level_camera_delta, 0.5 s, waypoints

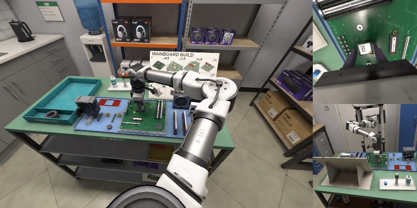R -90 498 517, 0 100 2, -8 2 -100, 49. Base. Head -11 43. Camera 540, 0 68 73, 100 0 0

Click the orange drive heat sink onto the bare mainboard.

R572449477543460491539 B500500500
